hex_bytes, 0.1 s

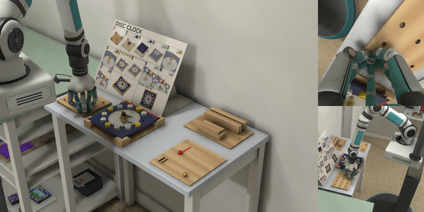R -306 897 1570, 0 100 0, 87 0 49, 15, tips 0 -16 146, 15 -5 146, 9 12 146, -9 13 146, -15 -5 146. Base. Camera 923, -1 49 87, 100 1 0

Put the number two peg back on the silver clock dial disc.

7F98007F37F880789DFED800800800800800800800800800800800800800800800800800800
